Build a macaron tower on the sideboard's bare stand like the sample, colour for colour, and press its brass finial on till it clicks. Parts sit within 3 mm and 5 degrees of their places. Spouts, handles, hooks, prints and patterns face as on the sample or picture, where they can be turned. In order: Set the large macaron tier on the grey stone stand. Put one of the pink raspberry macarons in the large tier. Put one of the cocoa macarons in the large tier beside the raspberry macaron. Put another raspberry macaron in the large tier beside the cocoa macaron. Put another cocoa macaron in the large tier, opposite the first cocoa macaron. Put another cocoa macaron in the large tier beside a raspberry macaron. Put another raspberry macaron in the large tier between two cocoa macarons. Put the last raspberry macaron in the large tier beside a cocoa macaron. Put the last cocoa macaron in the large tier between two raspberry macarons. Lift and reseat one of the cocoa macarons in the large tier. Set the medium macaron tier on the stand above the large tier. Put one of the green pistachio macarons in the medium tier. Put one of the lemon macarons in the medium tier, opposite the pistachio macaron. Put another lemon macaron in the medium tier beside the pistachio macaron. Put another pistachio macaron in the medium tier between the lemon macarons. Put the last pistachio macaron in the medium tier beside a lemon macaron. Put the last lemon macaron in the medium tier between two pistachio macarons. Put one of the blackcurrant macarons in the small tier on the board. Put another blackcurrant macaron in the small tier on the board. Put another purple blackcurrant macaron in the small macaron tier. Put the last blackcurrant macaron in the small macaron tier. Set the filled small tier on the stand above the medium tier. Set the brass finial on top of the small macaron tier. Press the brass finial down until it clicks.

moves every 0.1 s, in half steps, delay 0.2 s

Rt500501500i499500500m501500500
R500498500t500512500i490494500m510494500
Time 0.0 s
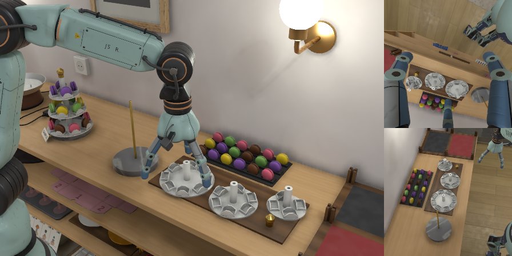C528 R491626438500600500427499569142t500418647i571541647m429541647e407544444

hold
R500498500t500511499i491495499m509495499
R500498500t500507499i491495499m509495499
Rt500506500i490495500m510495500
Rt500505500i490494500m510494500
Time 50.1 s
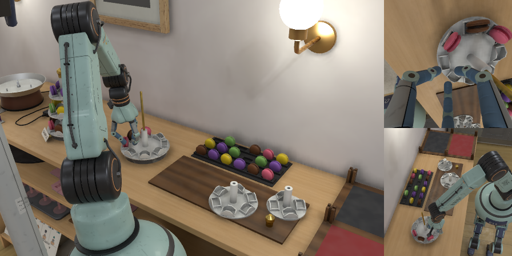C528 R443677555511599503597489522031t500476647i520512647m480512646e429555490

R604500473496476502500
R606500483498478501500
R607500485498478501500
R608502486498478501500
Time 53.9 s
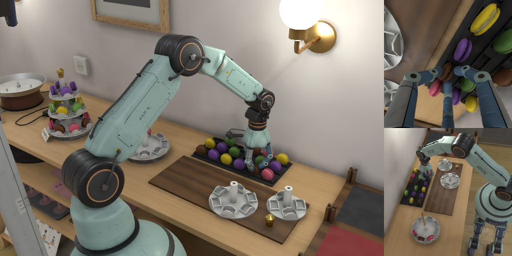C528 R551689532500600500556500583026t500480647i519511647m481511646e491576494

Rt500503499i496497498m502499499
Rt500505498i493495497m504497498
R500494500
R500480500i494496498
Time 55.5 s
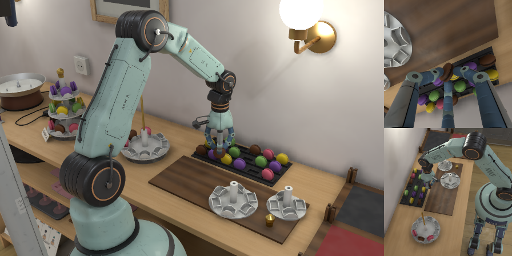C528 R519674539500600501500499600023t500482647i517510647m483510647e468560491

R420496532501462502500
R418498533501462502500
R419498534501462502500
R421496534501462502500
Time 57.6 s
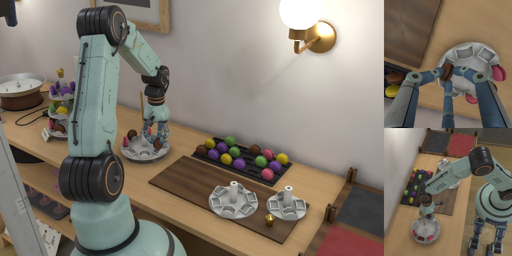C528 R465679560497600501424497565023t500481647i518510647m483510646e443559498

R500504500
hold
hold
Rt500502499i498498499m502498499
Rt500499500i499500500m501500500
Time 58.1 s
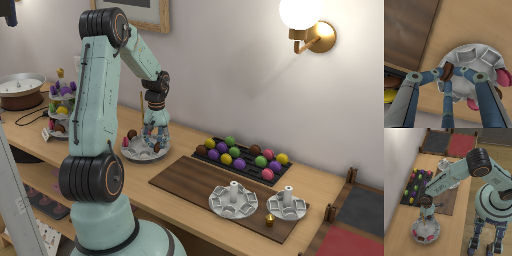C528 R465682560497600502424497565023t500481647i517510647m483510646e443560500

Rt500498500i502501500m498501500
Rt500496500i504502500m496502500
Rm496502500
Rt500497500m498501500
hold
Ri500500499
R500494500499500498500
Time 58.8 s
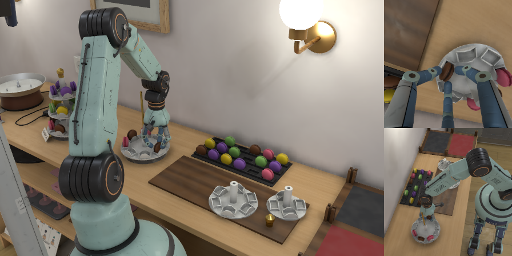C528 R465682560497600502424497565032t500476647i521512647m479512647e443560500

R500482500
R504474500500498500500
R513472499502496499500
R530474499501492497500
R558478498501488497500
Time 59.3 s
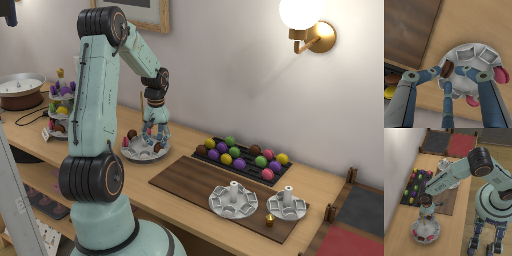C528 R466679560498600501424497564032t500476647i521512646m479512647e443559498

R582488498500486496500
R596498498500482496500
R602504502502480495500
R605506505502480495500
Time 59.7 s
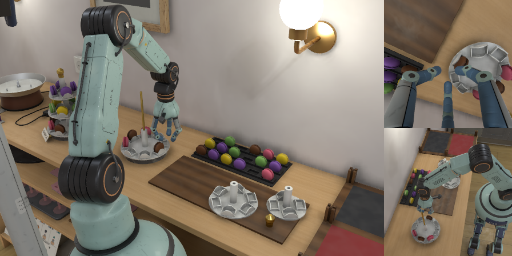C528 R477675560500600502419498558032t500476647i521512646m479512647e447558497

R604506506501480493500
R603506504501482493500
R601506505502482495500
R604506506504480494500
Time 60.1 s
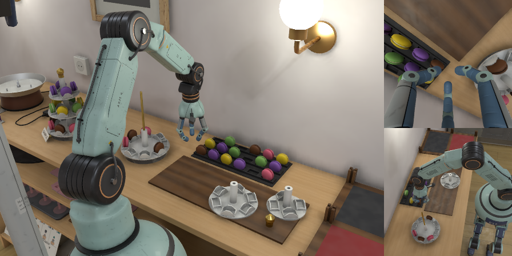C528 R500676561502600503411501545032t500476647i521512646m479512647e458563500

R604508506504480494500
R603510504504480494500
R602512502504482494500
R604512501504482494500
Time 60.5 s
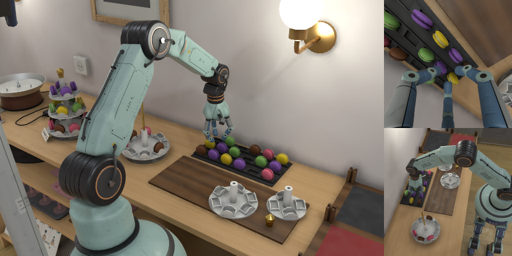C528 R526677562505600506404503529032t500476647i521512646m479512647e474572502

R597512502503482497500
R588512504503484497500
R570508504503486497500
R548504500503490497500
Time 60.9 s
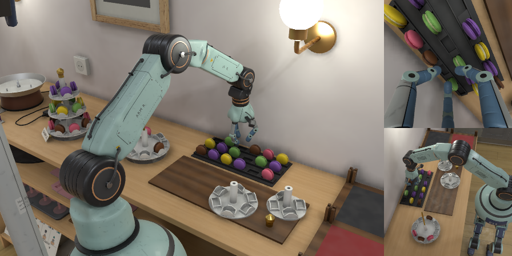C528 R547680563506599509401505516032t500476647i521512646m479512647e487582503

R526502499
hold
hold
hold
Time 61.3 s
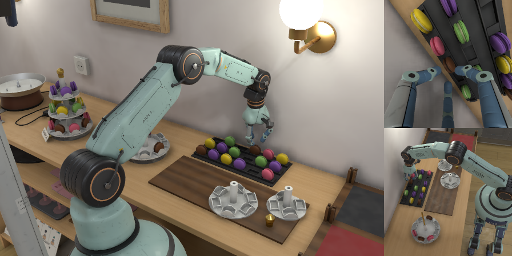C528 R556681563507599511401506510032t500476647i521512646m479512647e491586503

hold
hold
R499500503
hold
hold
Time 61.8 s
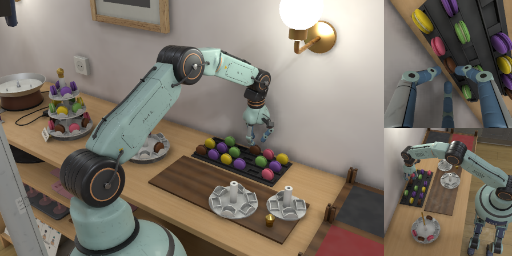C528 R556681564508599511401507510032t500476647i521512646m479512647e491586503

hold
R500506500t500497499i502501500m498501500
R500514500
R500526500
R500532500
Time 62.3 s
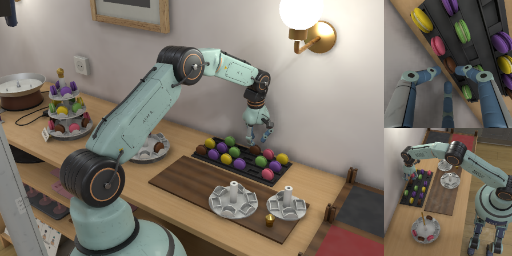C528 R556682564508599511401507510034t500475647i522513646m479512647e491586503

R500528500
R500518500
R500510500
hold
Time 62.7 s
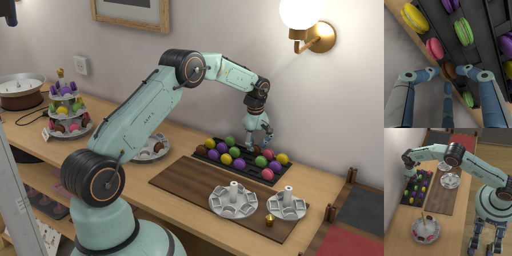C528 R556688564508599511401507510037t500473646i523513647m478513647e492589504

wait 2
Rt500504500i496497500m504498500
hold
Rt500504500i496498500m504497500
Rt500504500i496498500m505497500
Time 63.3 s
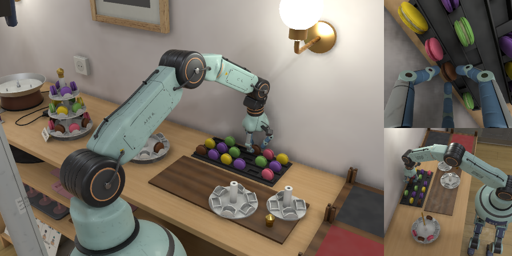C528 R556689564508599511401507510036t500474646i522513647m478513647e492590505

Rt500504500i496498500m505497500
Rt500504500i496498500m505498500
Rt500499500i499500499m501500499
Rt500502499i495497498m505497498
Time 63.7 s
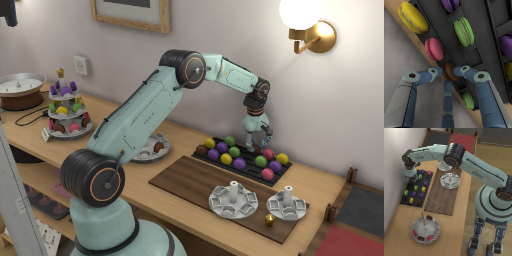C528 R556689564508599511401507510025t500479646i518510647m483509647e492590505

R500494500m505497497
R500482500t500503499
R493470499t500503499
R482460499
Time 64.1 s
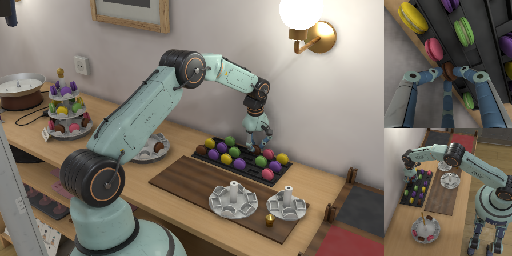C528 R556688564508599511401506510023t500479646i517509647m484508647e492589505

R462456498i495498498m504499499
R434458495
R412460494498502501500
R402466492
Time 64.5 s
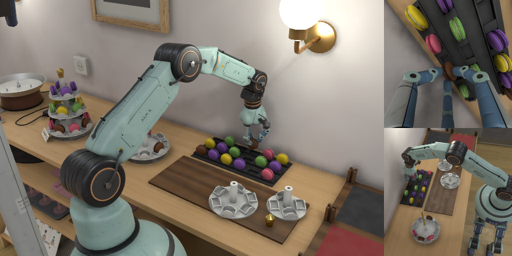C528 R552680563508599511401507510022t500479646i517509647m484508646e488583503

R400472488498502501500
R398480487
R395486486499502503500
R393490487499504503500
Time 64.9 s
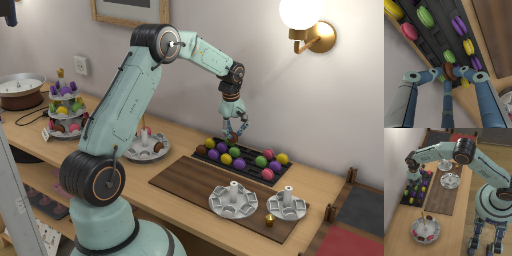C528 R532673561508599511401507512022t500480646i517509647m484508647e474569499

R398494487
R397496485
R395494486498502501500
R395492486
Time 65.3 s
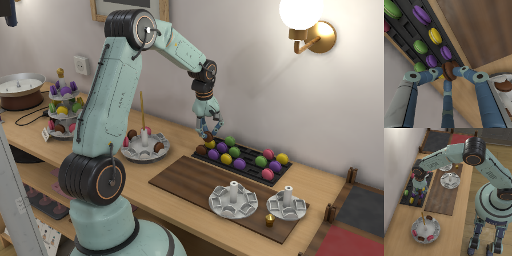C528 R506670558508599510401507514022t500480646i517509647m484508647e456558493

R393494487499502503500m505499498
R393496487499502503500
R394498489499502503500
R396502494499502503500
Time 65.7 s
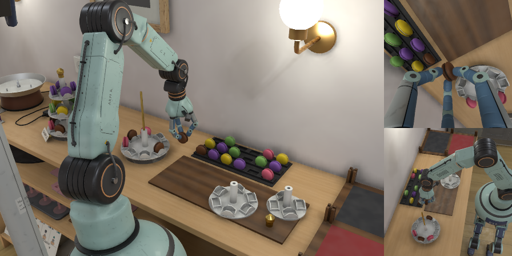C528 R486669555508599510401507515022t500480646i517509647m484509647e446553489

R396506499499502503500
R395510506
R399514515499502503500
R410514523
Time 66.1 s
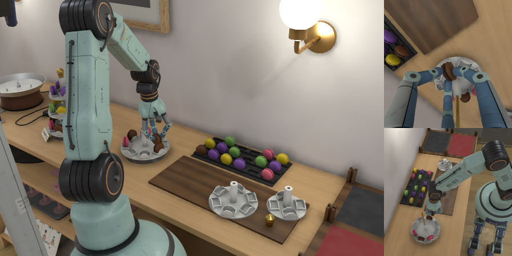C528 R463669553508599509402506517022t500480646i517509647m484509647e436551484

R430512525500502500500
R455510518
R475506509
hold
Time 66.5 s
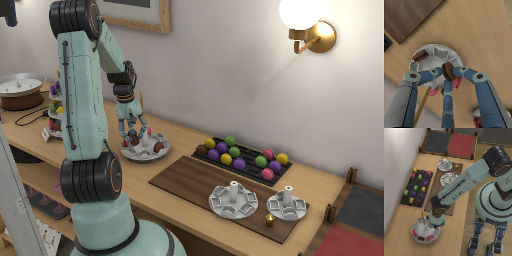C528 R442672557508599508402507518022t500480646i517509647m484509647e429553487

R498500501501500502500
hold
hold
R500508500498502501500
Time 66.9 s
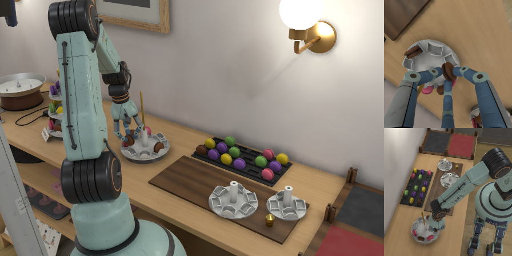C528 R440673558508599509402506518022t500480646i517509647m484509647e429553487

R501520502498504501500
R499532503500504500500
R499536503
R500532500
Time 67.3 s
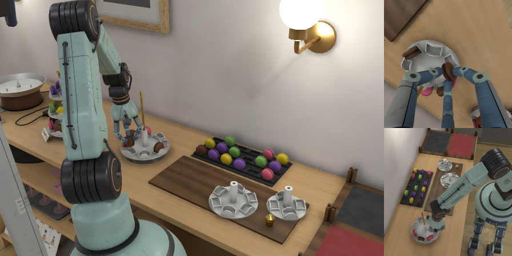C528 R440676558507599508402506520022t500480646i517509647m484509647e429555490

R500526500
R500512500
R500504500
hold
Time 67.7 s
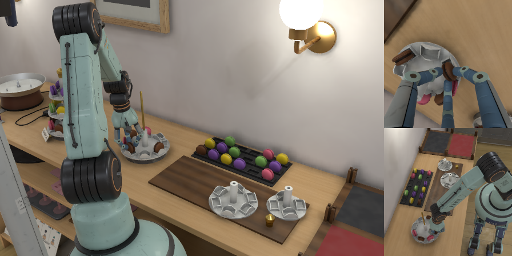C528 R440682558508599508402506521022t500480646i517509647m484509647e429556493

hold
Rt500501500i497499499m502499499
Rt500501500i499500500m501500500
Rt500498500i502501500m498501500
Rt500497500i503502500m497502500
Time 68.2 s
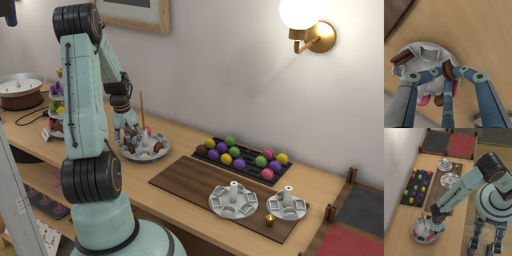C528 R440682558508599508402506521023t500479646i517509647m484509647e429557494

hold
Rt500499500i502501500m496502500
Ri501501500
hold
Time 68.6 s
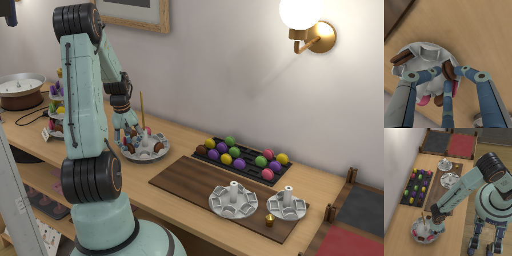C528 R440682558508599508402506521029t500477647i520511647m482510647e429557494

R500492500
R500480500m500501500
R505474498500506500500
R512474492499514503500
R530478484500522504500
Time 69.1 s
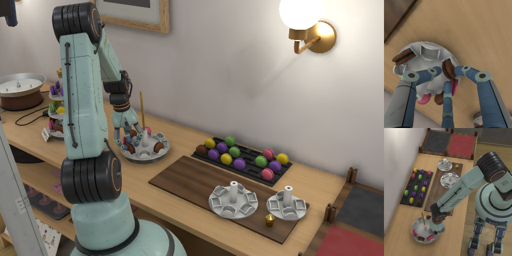C528 R440680558508599508402506521031t500477646i520512647m479511647e429556492

R556484473500530504500
R572488470499536503500
R581490475499538503500
R583494485500536504500
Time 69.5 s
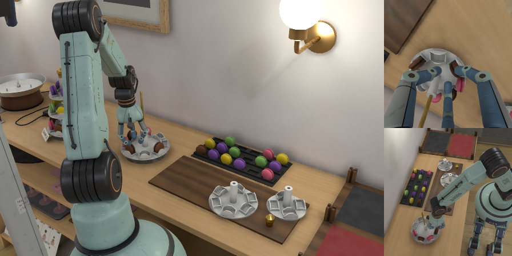C528 R447676555506600507407503536031t500477646i520512647m479512647e432553488

R586496492500536504500
R588498495501536502500
R588500500501536502500
R589502502501536502500
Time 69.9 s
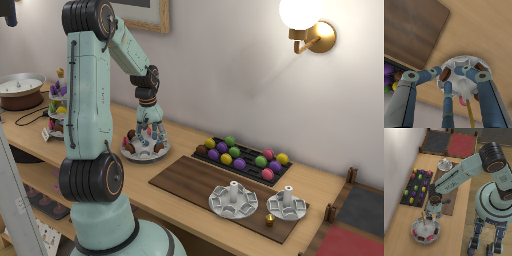C528 R465674551504600505420500561031t500477646i520512647m479512647e439553488

R589504502502536504500
R587504503502536504500
R587506503503536501500
R587508503503538501500
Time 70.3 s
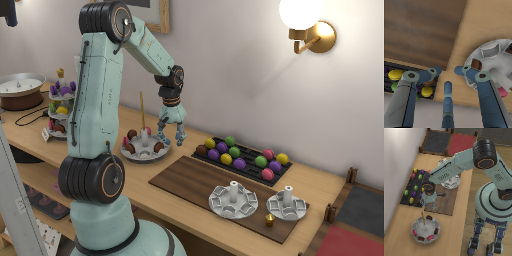C528 R484674551503600505440498580031t500477646i520512647m479512647e448555491

R587508503503538503500
R588506504503536503500
R587506503503536501500
R589506502503536501500
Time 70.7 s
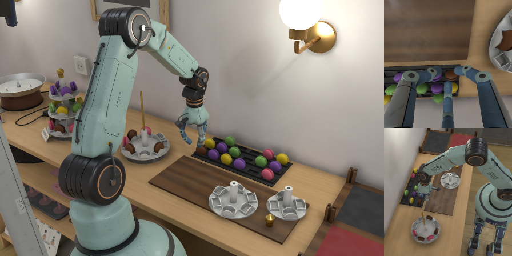C528 R503676552502600506465495594031t500477646i520512647m479512647e459560495

R589506504503536501500
R588508504504536500500
R585508503504536500500
R587506503504536500500
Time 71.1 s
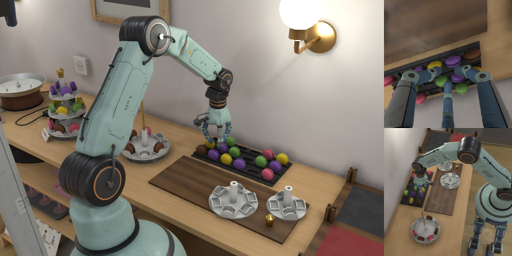C528 R525677553502600507495493600031t500477646i520512647m479512647e474567498

R587508503504536500500
R587508503504536500500
R587508503504538500500
R587508503506536499500
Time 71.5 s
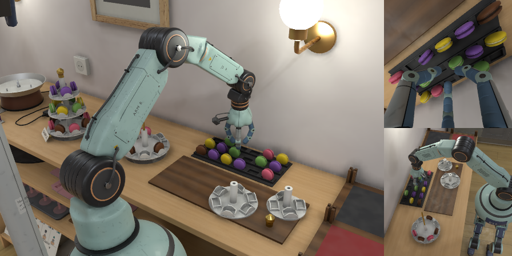C528 R542679554503600509519490598031t500477646i520512647m479512647e482574499

R582508502505534498500
R567506503504530498500
R547504503502520499500
R527502501502510499500
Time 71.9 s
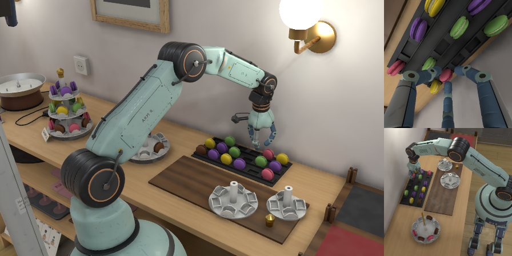C528 R560680555506599511545488588031t500477646i520512647m479512647e494584499

hold
hold
hold
R501500502
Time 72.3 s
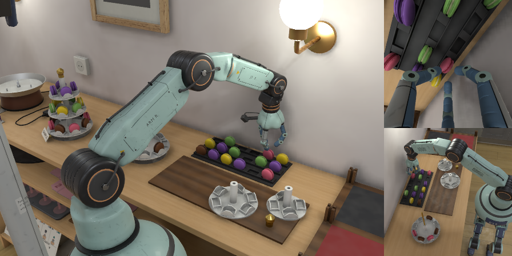C528 R567681555507599512554487583031t500477646i520512647m479512647e498589499

hold
hold
R500506500t500497500i503502500m497501500
R500516500
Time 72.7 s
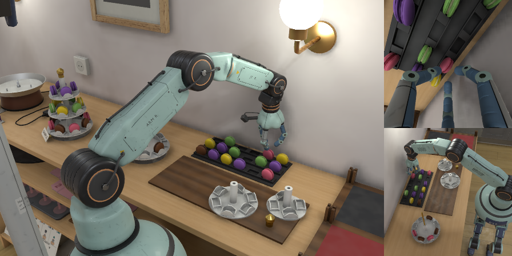C528 R567681555507599512553486583031t500477646i520512647m479512647e498589499

R500526500t500497500m498501500
R500532500
R500526500
R500518500
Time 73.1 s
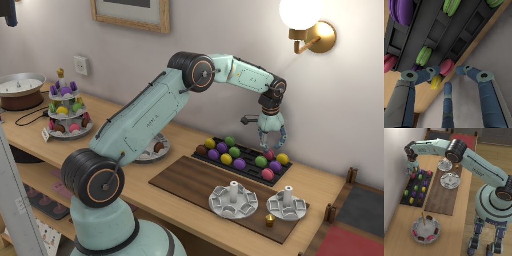C528 R567684555507599512553486583036t500474647i523513647m477513647e498590500

R500510500
hold
hold
hold
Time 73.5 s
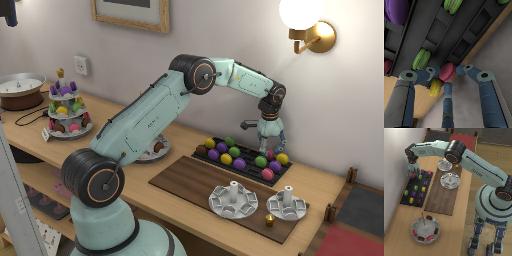C528 R567689555507599512553486583037t500473647i523514647m477513647e499592500

Rt500505500i495497500m505497500
hold
Rt500505500i495497500m505497500
Rt500505500i499499499m505497499
Rt500505500m505497500
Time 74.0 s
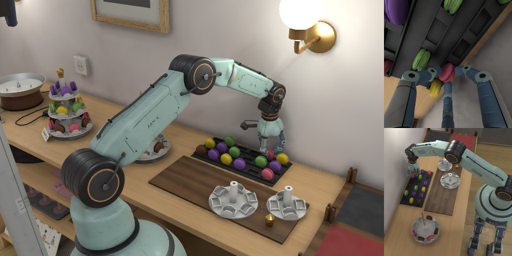C528 R567689555507599512553486583029t500478647i520512647m481511647e499592500

Rt500505500m501500500
Rt500500499i498499499m502499499
Rt500502499i493497498m505497497
R500494500m506496497
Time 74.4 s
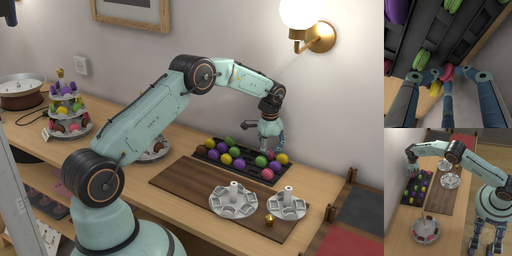C528 R568689555507599512553486583025t500482647i521512647m483510647e499592500

R500482500t500503499i494497498m505497498
R496472500500498500500i496498499
R487470499500496500500
R468472497500492500500
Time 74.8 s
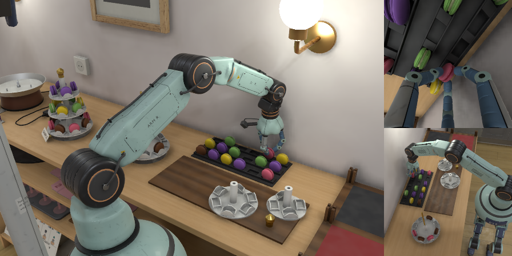C528 R567686555507599512553486584024t500481647i519511647m483509647e499591500

R440472494500490500500
R418472493498488501500
R405472494498484501500
R403474493498484501500
